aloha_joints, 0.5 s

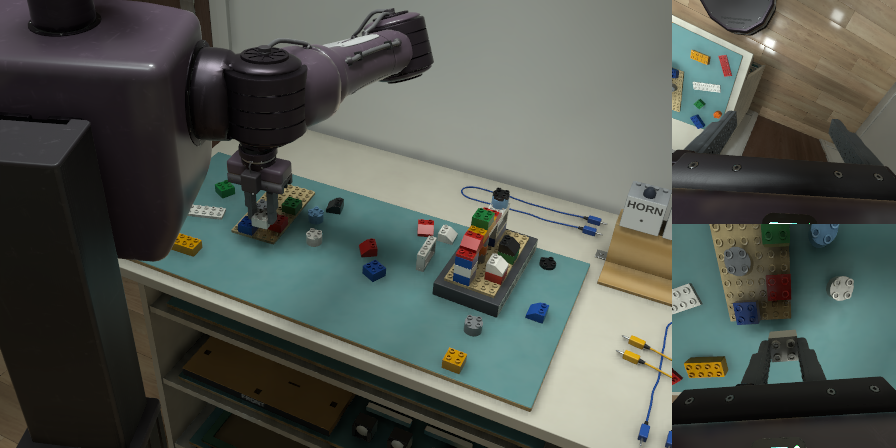R joints 82 32 -111 99 -67 -10 -9, 427 -125 93, -1 -1 -100, -25 -97 1, 30. L joints -12 138 20 106 -76 45 126, 433 353 455, 0 0 -100, 0 100 0, 110. Torso joints 835. Base. Camera -758 -415 991, 79 10 -60, 13 -99 1
[-0.206, 2.412, 0.346, 1.854, -1.318, 0.785, 2.202, 1.00, 1.438, 0.558, -1.934, 1.726, -1.164, -0.175, -0.165, 0.28, 0.835, 0.000, 0.000, 0.000]

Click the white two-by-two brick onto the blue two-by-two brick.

[-0.205, 2.410, 0.346, 1.857, -1.318, 0.784, 2.204, 1.00, 1.413, 0.372, -1.934, 1.474, -1.138, -0.107, -0.176, 0.19, 0.835, 0.000, 0.000, 0.000]
